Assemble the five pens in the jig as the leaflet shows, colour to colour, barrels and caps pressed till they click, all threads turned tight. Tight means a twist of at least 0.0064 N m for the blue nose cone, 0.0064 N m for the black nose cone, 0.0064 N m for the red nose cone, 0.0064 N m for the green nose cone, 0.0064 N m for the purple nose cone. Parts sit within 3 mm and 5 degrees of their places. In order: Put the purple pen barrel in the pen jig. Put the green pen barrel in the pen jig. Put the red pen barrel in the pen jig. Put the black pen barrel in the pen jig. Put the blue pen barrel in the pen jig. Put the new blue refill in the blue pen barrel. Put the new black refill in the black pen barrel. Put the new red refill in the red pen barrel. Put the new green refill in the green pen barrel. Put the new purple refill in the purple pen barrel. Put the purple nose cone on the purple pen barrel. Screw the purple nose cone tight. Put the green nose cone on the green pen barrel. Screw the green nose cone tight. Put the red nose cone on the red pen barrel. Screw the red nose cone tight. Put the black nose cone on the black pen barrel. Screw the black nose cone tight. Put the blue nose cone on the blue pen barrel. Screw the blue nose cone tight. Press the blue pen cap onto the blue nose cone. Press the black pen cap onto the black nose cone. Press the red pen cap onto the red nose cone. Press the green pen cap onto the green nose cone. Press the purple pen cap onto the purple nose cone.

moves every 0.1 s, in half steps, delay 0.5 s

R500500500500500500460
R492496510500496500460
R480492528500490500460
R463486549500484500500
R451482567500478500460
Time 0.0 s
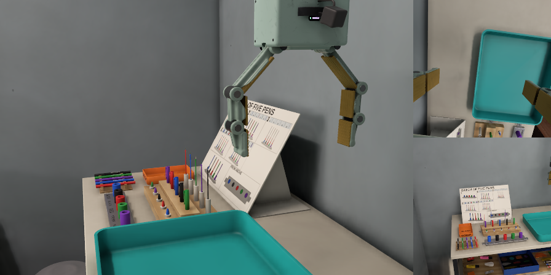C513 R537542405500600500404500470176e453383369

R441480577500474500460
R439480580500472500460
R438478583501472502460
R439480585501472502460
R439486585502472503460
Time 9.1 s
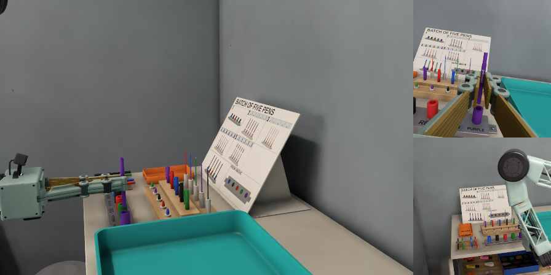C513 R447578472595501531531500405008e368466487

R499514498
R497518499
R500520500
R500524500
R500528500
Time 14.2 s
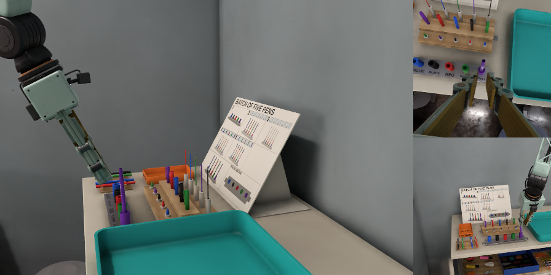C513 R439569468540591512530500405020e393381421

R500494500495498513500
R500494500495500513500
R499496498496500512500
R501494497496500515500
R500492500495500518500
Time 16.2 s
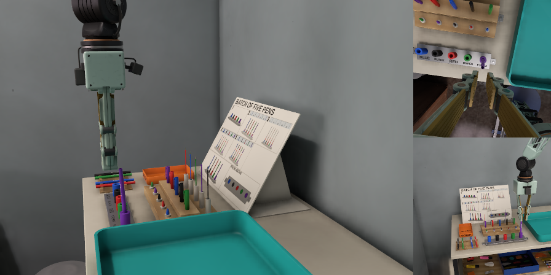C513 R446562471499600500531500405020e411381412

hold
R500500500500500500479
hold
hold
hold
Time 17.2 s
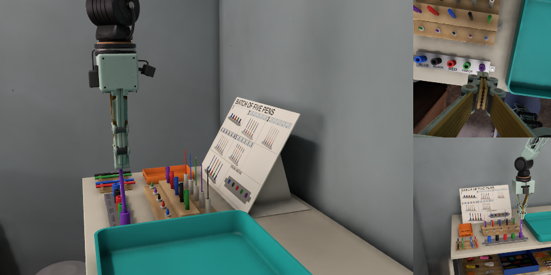C513 R451564472500600500531500405000e415383414

R499520498
R497520499
R498522501
R497524499
R497528499500500500500
R497526499
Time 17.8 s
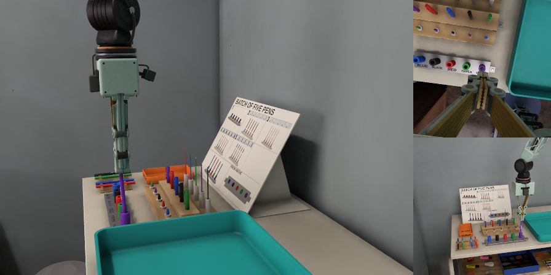C513 R451566472500600500531500405000e416385415

R497522499
hold
hold
hold
R498502501500500500513
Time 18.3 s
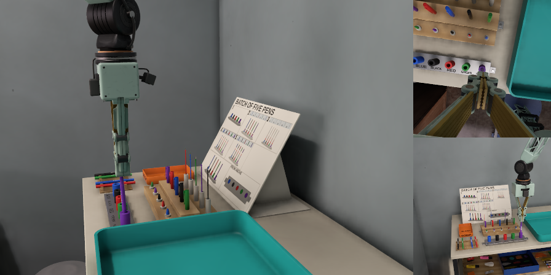C513 R451568472500600500531500405000e417386417

R498490501
R498482501
R500478500
hold
hold
hold
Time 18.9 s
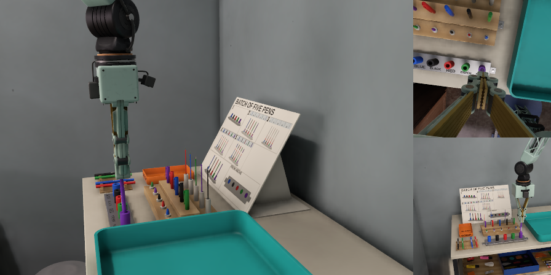C513 R451570472500600500531500405000e417386417

R500500500
hold
hold
R494498519500500500497
R486494541
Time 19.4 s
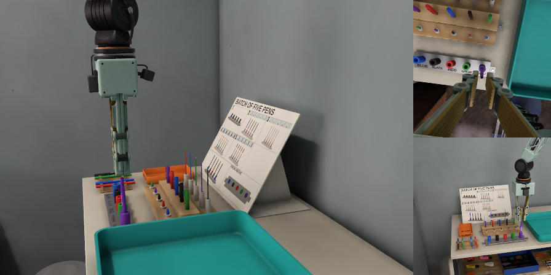C513 R451566472500600500531500405019e415384415

R479492565
R476490582
R472488594
R470490595
R470492598
R468498599
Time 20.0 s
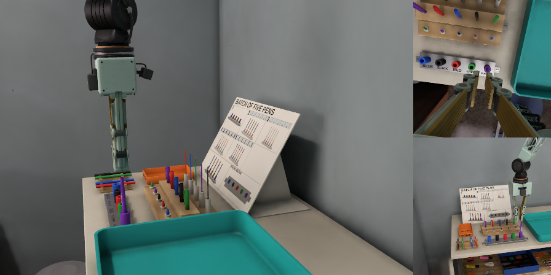C513 R449565478500600500531500405016e414385417

R469506596
R470514595
R472522594
R472532594
R471540590
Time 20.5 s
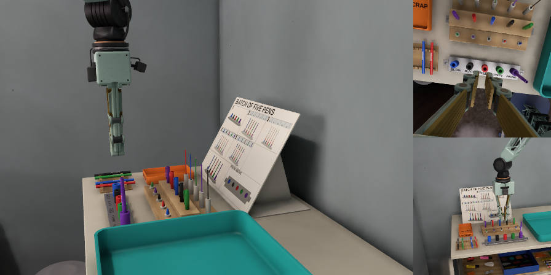C513 R441562504500600499530499405016e408392429

R473546588
R475552585
R476556582
R476558582
R476556582
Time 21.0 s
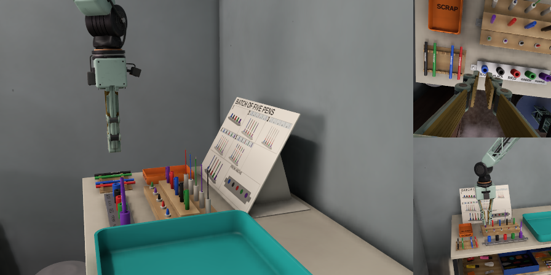C513 R433567528500600498531498405016e404405445

R477554576
R478550568
R484538552
R492526534
R497510517
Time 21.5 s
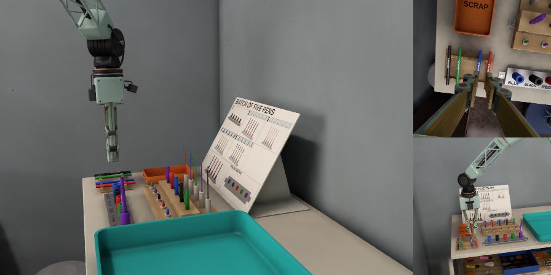C513 R426582553500600498531498405016e401425462

hold
hold
hold
R500522500
R500540500
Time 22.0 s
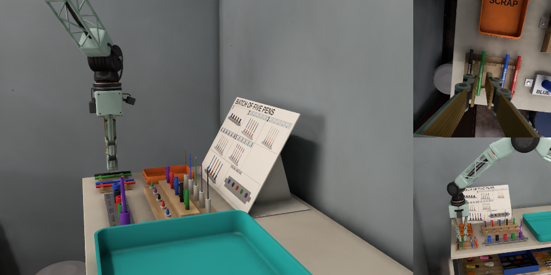C513 R421592567500600498531498405016e398442473

R501542502
R502528499
R500512500
R500506500
hold
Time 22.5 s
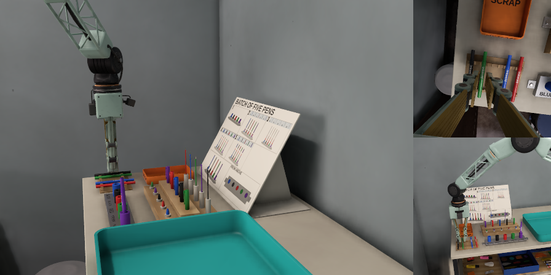C513 R421595568500600500531500405016e398442473

R500500500500500500484
hold
hold
hold
hold
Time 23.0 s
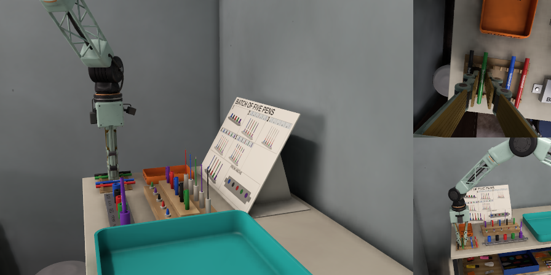C513 R421600568500600500531500405016e399446475

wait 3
R501478497
R503456493501500497500
R508442473504500485500
R514446449506500474500
R517448436509500467500
